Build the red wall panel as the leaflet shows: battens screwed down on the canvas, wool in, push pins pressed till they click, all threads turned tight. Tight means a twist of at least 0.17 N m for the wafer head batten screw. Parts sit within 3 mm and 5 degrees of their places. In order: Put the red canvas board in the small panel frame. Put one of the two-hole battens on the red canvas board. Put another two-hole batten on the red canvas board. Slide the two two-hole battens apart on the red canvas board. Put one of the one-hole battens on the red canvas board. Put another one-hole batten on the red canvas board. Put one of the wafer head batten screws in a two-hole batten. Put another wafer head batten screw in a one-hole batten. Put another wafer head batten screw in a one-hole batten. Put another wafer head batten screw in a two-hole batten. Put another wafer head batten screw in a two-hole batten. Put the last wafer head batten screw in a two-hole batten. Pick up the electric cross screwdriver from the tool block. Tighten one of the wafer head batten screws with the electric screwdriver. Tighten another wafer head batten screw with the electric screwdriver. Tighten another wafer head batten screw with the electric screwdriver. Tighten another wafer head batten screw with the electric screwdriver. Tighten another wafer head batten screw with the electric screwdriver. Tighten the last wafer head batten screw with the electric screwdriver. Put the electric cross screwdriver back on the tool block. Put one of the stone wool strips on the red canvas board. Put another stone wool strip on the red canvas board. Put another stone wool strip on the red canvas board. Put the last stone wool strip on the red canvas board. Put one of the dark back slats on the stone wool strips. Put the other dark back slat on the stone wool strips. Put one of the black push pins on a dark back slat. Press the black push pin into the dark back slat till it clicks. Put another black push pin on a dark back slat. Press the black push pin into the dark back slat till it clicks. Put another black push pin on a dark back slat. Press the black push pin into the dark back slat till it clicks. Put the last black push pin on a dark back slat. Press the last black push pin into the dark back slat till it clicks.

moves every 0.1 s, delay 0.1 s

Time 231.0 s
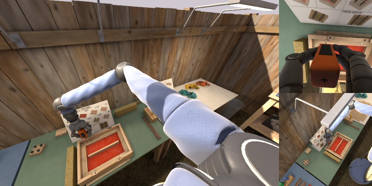C537 R385688350500600500587500549036t500471676i515529677m485529677e481559377

hold
hold
R500505498
hold
hold
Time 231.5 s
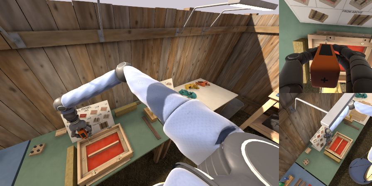C537 R385688350500600500587500549036t500471676i515529677m485529677e481559377

R501505498
hold
R501505499
hold
hold
